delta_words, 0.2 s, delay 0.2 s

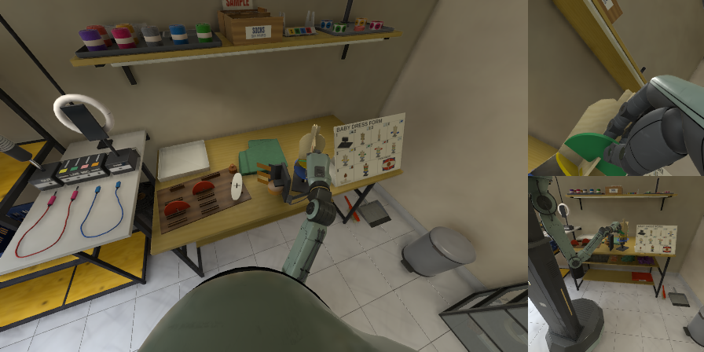R 196 504 535, 17 58 80, 4 -81 58, 0, tips 19 48 148, 30 66 150, 4 64 149, -14 52 67. Base. Head -11 48. Camera 1543, 0 74 67, 100 0 0

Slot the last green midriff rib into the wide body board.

R down 7 near 1 tipaway 12 tipright 2 open 1t502531486i497484493m502486492r500500500 B500500500
